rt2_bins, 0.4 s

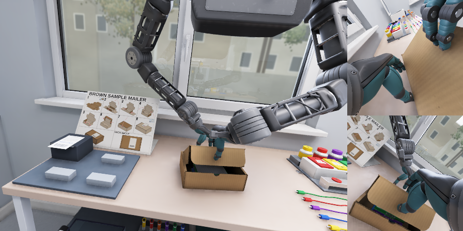R -79 24 968, 31 5 -95, 94 14 32, 48, tips 15 14 124, 21 77 125, 4 77 125, -12 78 122. L 47 22 882, -18 -5 -98, -21 98 -1, 76, tips 14 -2 124, 21 -92 125, 4 -92 125, -12 -93 122. Base. Camera -611 145 1230, 96 7 -27, 10 -99 9

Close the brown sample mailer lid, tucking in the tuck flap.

0 141 129 115 124 147 128 161 128 129 128 128 128 128 128 128 128 128 128 128 128 128 128 128 128 128 52 129 129 128 128 128 128 128 128 128 128 128 128 128 128 128
